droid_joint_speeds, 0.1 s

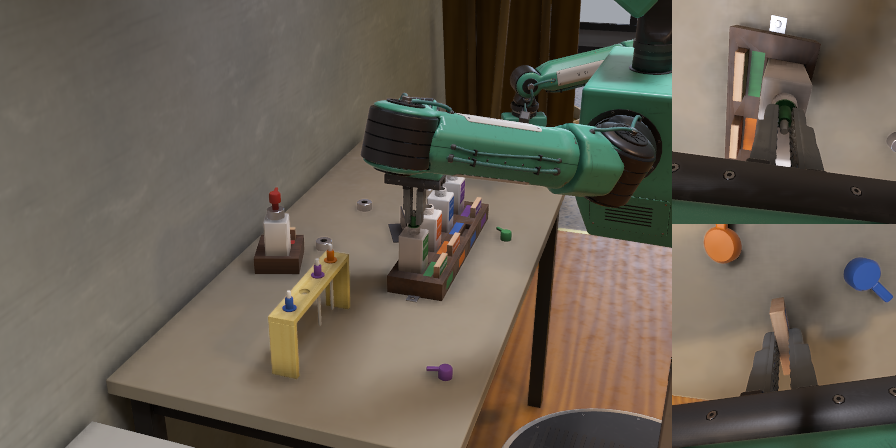R joints 111 93 -125 121 -99 78 94, 397 -496 37, 0 0 -100, 91 42 0, 10. L joints 113 47 -113 128 -81 76 -9, 442 184 148, 1 0 -100, 100 7 1, 11. Torso joints 573. Base. Camera -104 1645 867, 40 -81 -43, -90 -43 -3

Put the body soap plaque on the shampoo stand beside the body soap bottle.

[0.03, 0.02, 0.06, 0.02, 0.04, 0.09, -0.01, 1.00, 0.00, 0.00, 0.00, 0.00, 0.00, 0.00, -0.01, 1.00, 0.000, 0.000, 0.000, 0.00]
